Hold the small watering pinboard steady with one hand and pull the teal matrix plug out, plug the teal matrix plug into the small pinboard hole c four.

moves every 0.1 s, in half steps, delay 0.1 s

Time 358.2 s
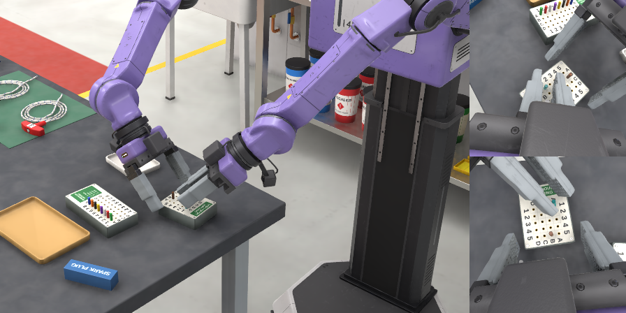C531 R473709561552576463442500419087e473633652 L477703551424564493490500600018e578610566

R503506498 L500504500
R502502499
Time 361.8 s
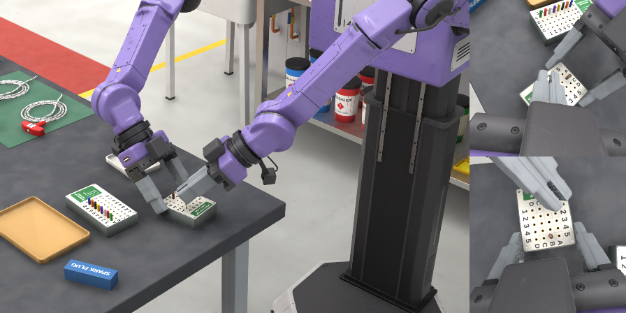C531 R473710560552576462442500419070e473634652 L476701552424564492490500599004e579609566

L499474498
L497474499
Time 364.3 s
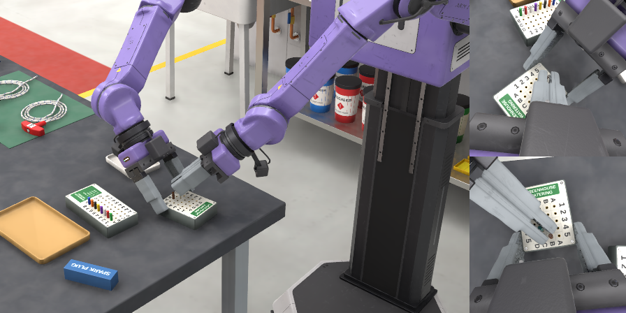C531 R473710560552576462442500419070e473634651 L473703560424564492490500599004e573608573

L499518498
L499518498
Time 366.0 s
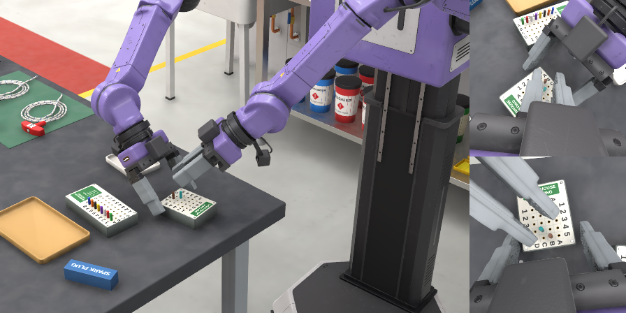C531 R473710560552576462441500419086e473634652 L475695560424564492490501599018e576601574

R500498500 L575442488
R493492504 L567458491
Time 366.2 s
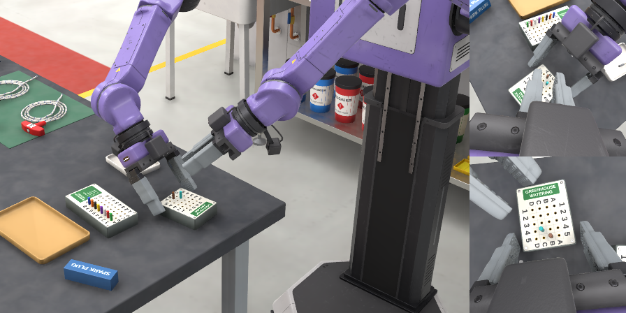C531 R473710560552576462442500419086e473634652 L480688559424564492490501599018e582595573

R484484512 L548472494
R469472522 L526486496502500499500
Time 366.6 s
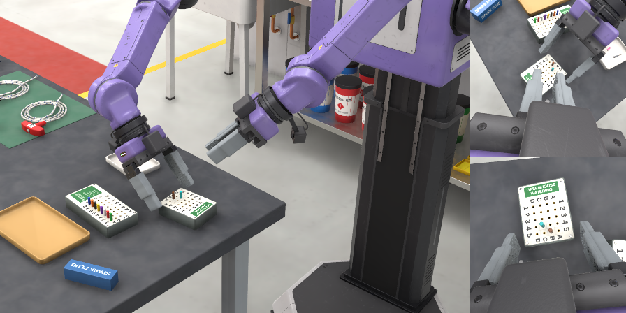C531 R471708562552577462442500419086e472632654 L490682557424564492490500599018e590587572

R430450551 L501500502
R423454558
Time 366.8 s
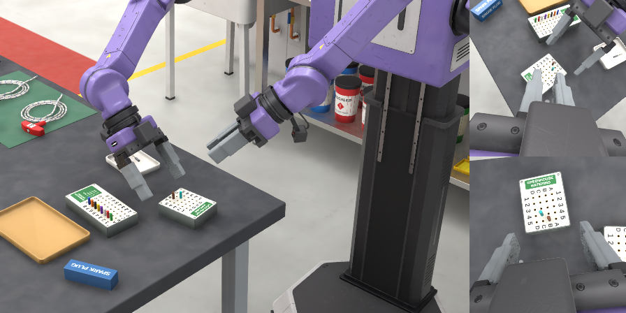C531 R466704565552576462441500419086e470630657 L490682557424564492490500599018e591587571

R420462561
R433474551
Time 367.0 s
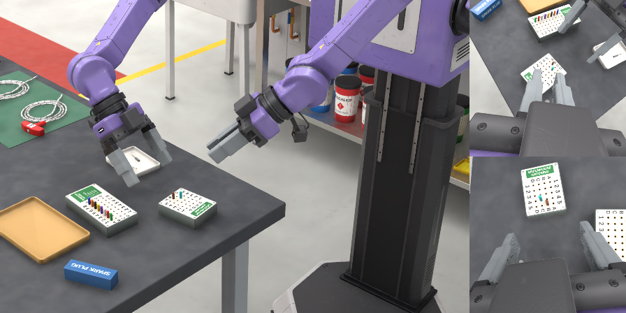C531 R459699570552576462441500419086e469628660 L490682557424564492490500599018e591587571

R452482537
R477492519
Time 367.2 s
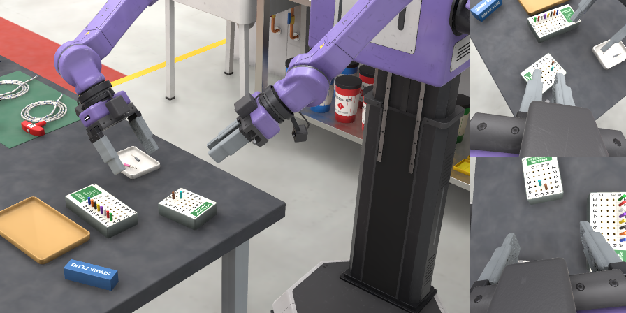C531 R452696576552576462441500419086e468628663 L490682557424564492490500599018e591587571

hold
hold
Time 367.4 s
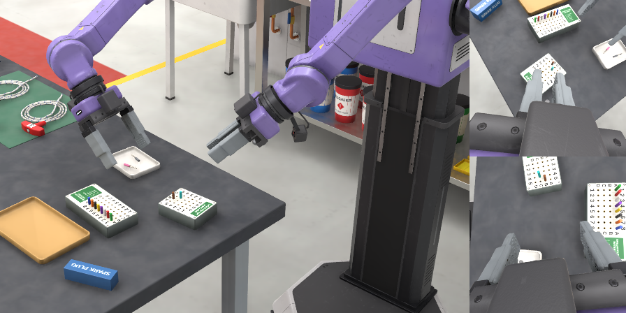C531 R449695578552576462441500419086e468628663 L490682557424564492490500599018e591587571

hold
hold
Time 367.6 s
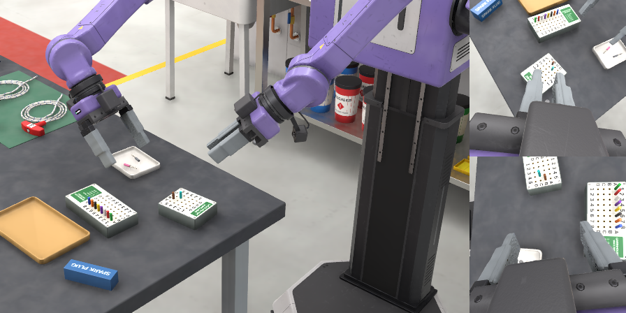C531 R449695578552576462441500419086e468628663 L490682557424564492490500599018e591587571

hold
R500500500
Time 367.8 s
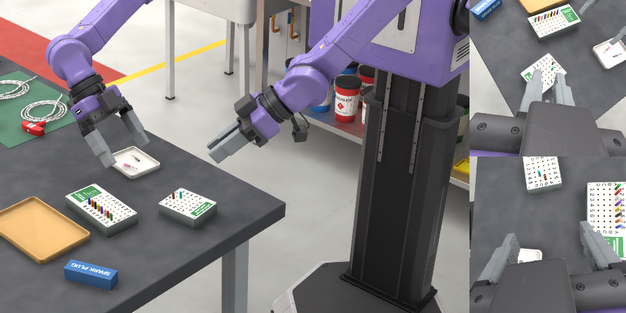C531 R449695578552576462441500419086e468628663 L490682557424564492490500599018e591587571

hold
hold
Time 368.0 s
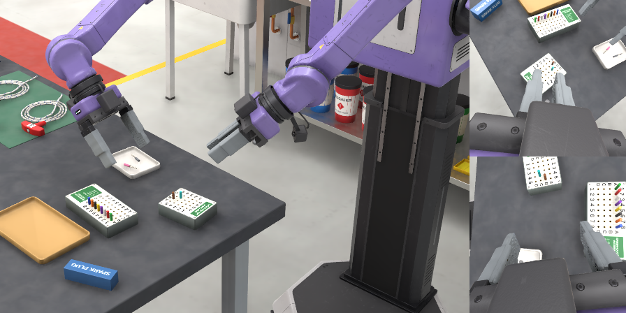C531 R449695578552576462441500419086e468628663 L490682557424564492490500599018e591587571

hold
hold
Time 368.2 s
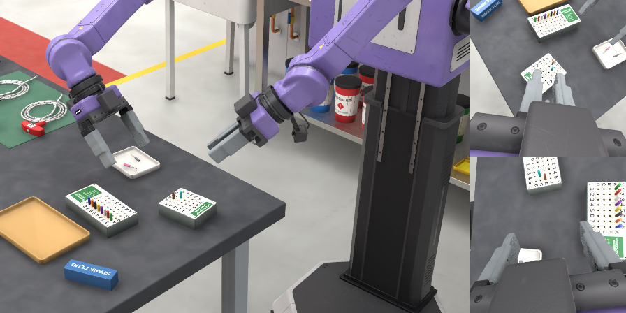C531 R449695578552576462441500419086e468628663 L490682557424564492490500599018e591587571

done
